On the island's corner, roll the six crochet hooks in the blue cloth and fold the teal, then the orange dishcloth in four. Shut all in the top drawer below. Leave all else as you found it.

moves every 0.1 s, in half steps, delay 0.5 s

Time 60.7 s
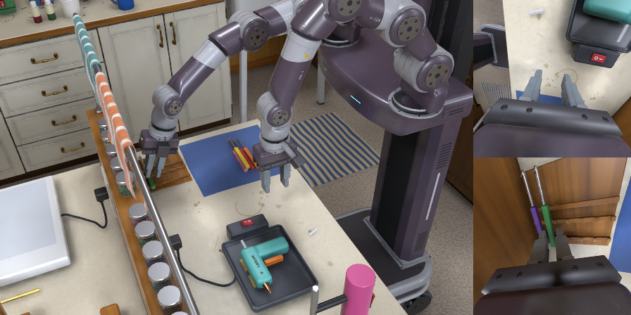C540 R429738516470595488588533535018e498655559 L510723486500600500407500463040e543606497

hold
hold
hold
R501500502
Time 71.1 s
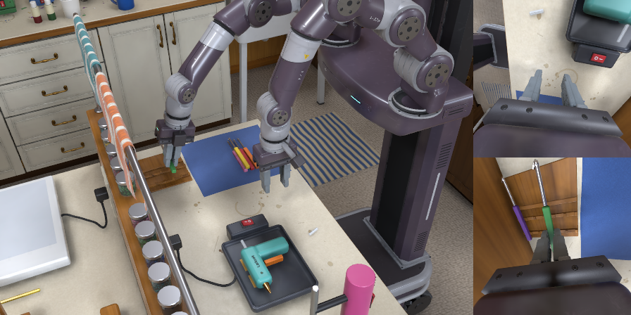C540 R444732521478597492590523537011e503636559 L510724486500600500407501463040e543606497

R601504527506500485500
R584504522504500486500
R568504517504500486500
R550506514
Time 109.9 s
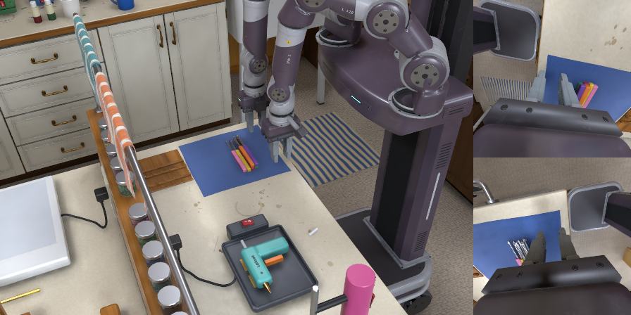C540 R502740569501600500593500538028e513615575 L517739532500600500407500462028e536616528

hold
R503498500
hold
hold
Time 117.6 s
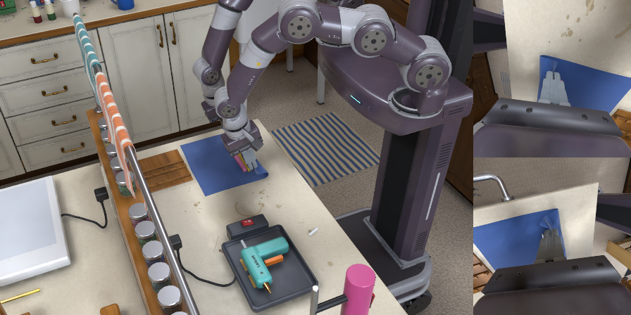C540 R483738561522597509590476536002e503624572 L497738524523597509410524464002e526627517

R495500497498500504507 L495500497500500503507
R495498497 L495498497498500504500
R495498497 L496498498
R497500497498500501500
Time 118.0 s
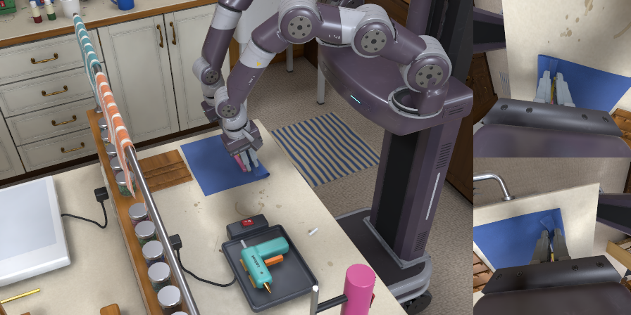C540 R482738560522597509590477537015e503624573 L496738524522597509410523464015e526627517

R500500500
hold
hold
R496498495500500503503 L496500495498500504503
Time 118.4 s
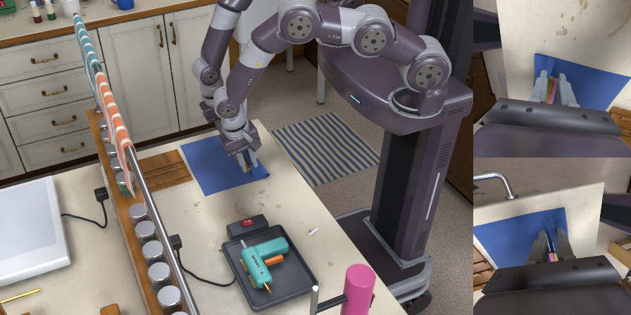C540 R481738560520598508590478537022e503624573 L495738523520598508409521463022e526627517

R489498493499500506504 L489500493498500507504
R484498493498500507500 L485500491498500507500
R482498494498500507500 L484500493497500505500
R481500492498502507500 L481500492497500505500
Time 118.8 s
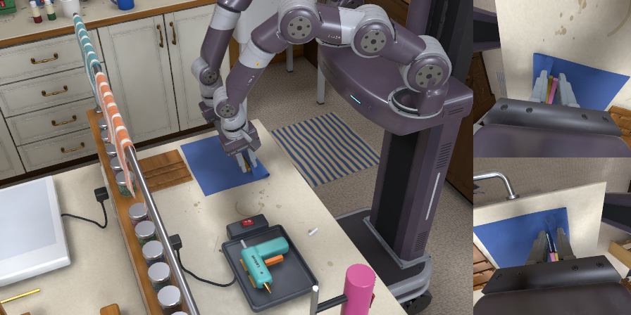C540 R480738560520598507590479537022e503624573 L494738523520598508409521463022e526627517

R480498491498502507500 L480498491498500507500
R476494489496500511503 L476492489496500511503
R473488488495500517500 L473488488494500515500
R470480488494500518500 L469480487494500518500
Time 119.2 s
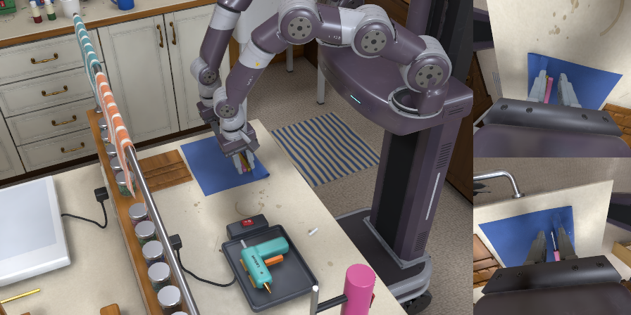C540 R477738558516599506591483537026e503624572 L491738522515599506409516463026e526628517

R469474487493500516500 L469476487494500518500
R480482491496500511500 L480482491
R495492497 L495494497498500504500
hold
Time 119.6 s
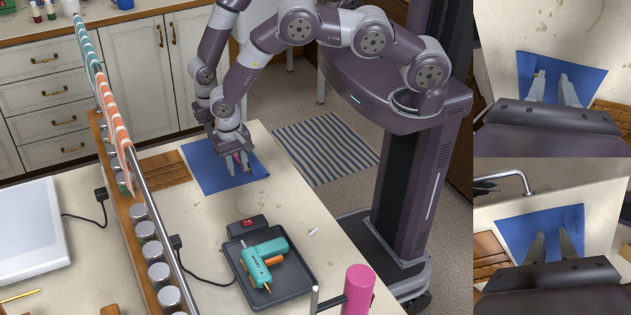C540 R471737556508600503593492537029e503624572 L485737519508600503408508463029e526627516

hold
R473504491 L474502490
R447510481 L447508479
R442514479 L444514475
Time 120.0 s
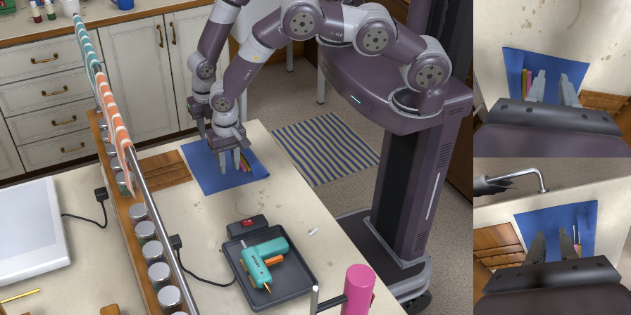C540 R467734554500600500593500537029e504621573 L481734517500600500407500462029e527625516

R455514482 L457514481500500500500
R473514488498500501500 L473512488
R488512494 L485512494
R492514496 L492514496
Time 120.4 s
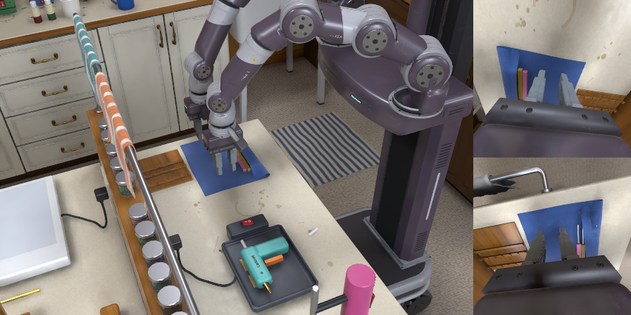C540 R461735552500600500593500537029e502626572 L475735515500600500407500462029e525629515

R492516496 L493516498
R495516497 L496518498
R499516498 L496516498
L502510499
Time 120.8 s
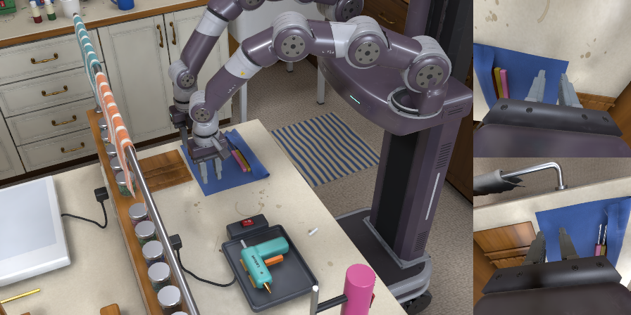C540 R454739549500600500593500537029e498632571 L468738512500600500407500462029e522637513

R503502500
hold
hold
R499500498500500500495 L499500498500500500495
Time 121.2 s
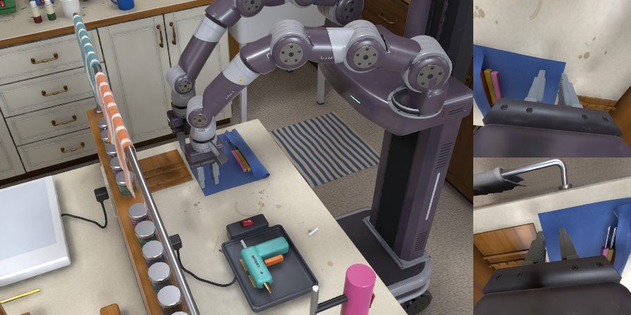C540 R452743549500600500593500537029e497637571 L466742512500600500407500462029e521642513

R496502498 L495502497
R495504497500500500496 L493504498500500500496
R496502498 L495504497
R499500498
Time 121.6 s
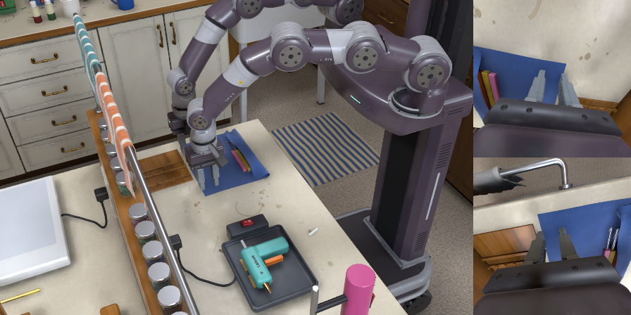C540 R452743549500600500593500537029e497637571 L466743512500600500407500462029e521642513

hold
hold
hold
hold
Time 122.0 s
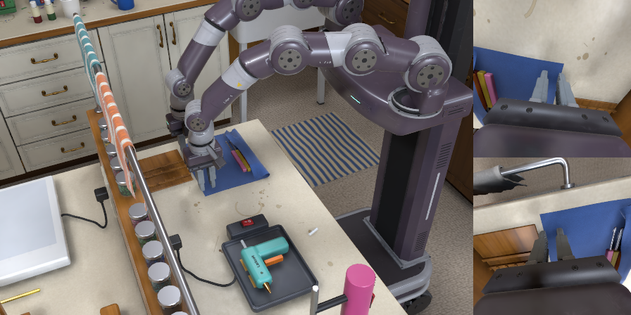C540 R451744548500600500593500537020e496639570 L465744511500600500407500463020e520645512

R503500500 L500500500
R503502500 L501502502
R503504500 L503502500
R500504500 L503502500
R502502499 L502504499
R503504500
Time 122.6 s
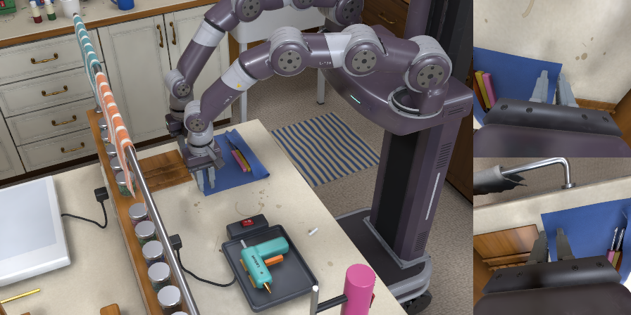C540 R451744548500600500593500537020e496639570 L465744511500600500407500463020e520645512

hold
hold
hold
hold
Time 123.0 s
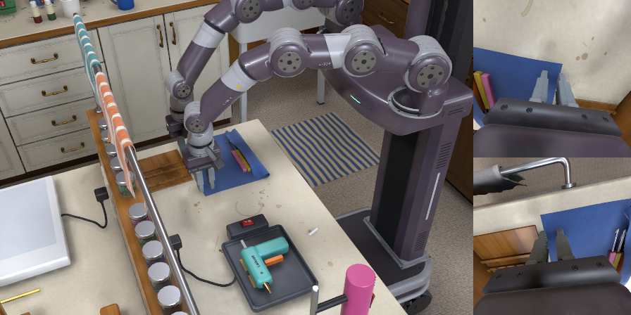C540 R451745548500600500593500537020e496640570 L464745511500600500407500463020e520646512

R503504500500500500496 L504504499500500500496
R504504502 L506504501
R504504502500500500494 L506502501500500500494
R507504502
R507504502500500500497 L507504502499500498497
R507504502
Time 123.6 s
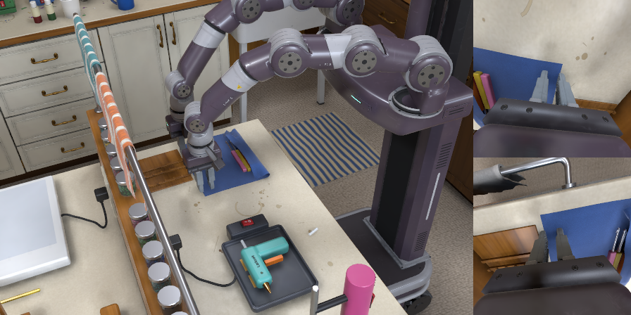C540 R451745548500600500593500537020e496640570 L464745511500600500407500463020e520646512

R507504502500500500497 L508502501502500499497
R508502504 L508504501
R507502502502500499497 L508504501499500498497
R507504502
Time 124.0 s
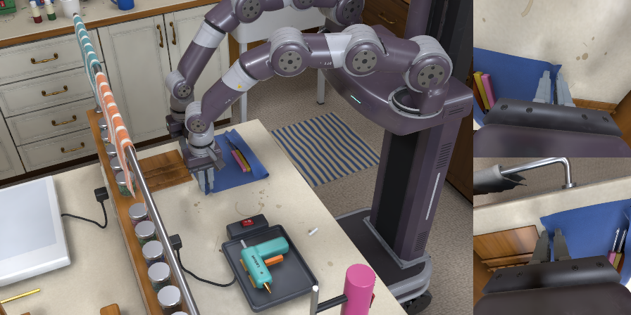C540 R451745548500600500593501537010e496640570 L465745511499600500407499463010e520645512

L508504501
R507504502 L508504501
L508504501
R505504503
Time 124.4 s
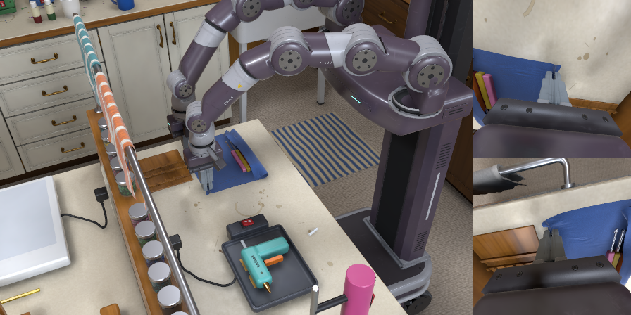C540 R452745548499600499593501537001e496639570 L465745512499600500407500463001e520644513

hold
hold
hold
hold
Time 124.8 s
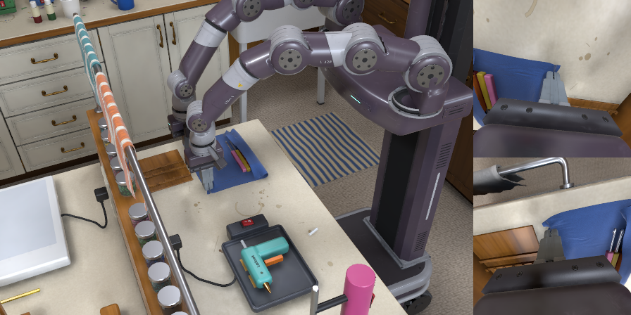C540 R452745548500600500593501537001e497639570 L466745512500600500407499462001e520644513

R507492502 L508492501
R508480504 L511480501
R508470504 L510472502
R511466504 L510468502
R514466504500498503500 L514468504500500500500
R514468504498498504500 L514466504500500503500
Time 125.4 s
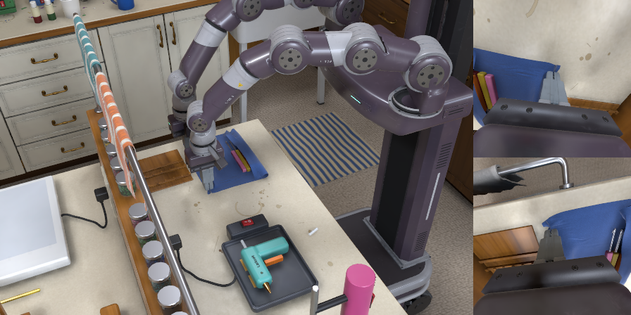C540 R453745548500600500593500537001e497638570 L466744512500600500407500462001e520643513

R515466506499500506500 L517466505498500507500
R518466506499500506500 L518466506
R521468507498500504500 L521468507498500504500
R522470508498500504500 L523470507497500505500
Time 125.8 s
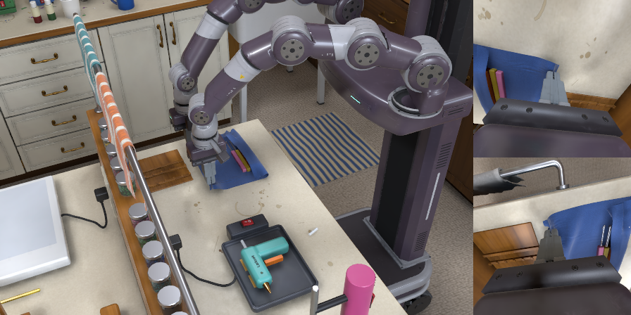C540 R455738549499600500593501538001e499631571 L468738513500600500407500463001e522637513

R523472510498500507500 L525472508496500508500
R526472510498500510500 L524472511496500508500
R529474510496500508500 L527474512498500507500
R529474510496500508500 L529474510496500508500
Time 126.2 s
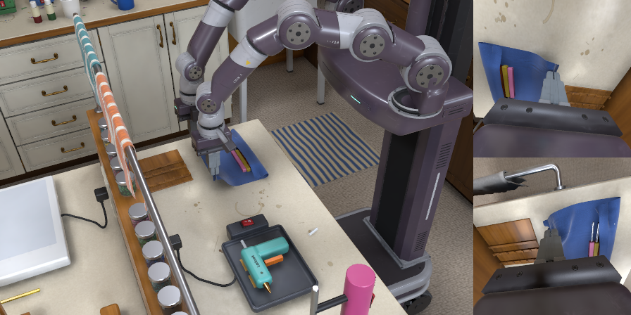C540 R457732550495600498592505538001e502625572 L471732514496600499407496463001e525629514

R530478512498500507500 L532478511496500508500
R530482512498500507500 L530482512496500508500
R533484512496500508500 L533484512496500508500
R532486511498500510500 L533486512496500508500
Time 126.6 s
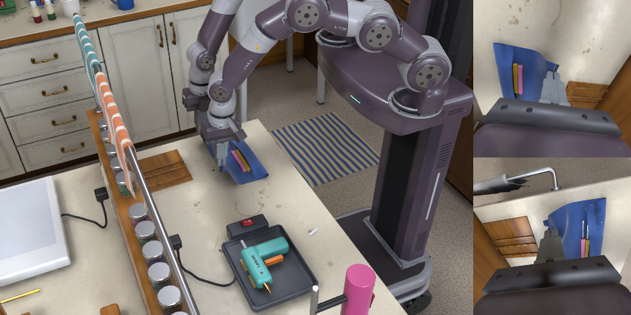C540 R463726553489599496592512538001e508615575 L477726516489599496408489463001e531618517

R533488512498500510500 L533488512498500507500
R533488512496500508500 L533490512498500507500
R533492512498500507500 L533492512496500508500
R533494512499500508500 L534494514496500508500
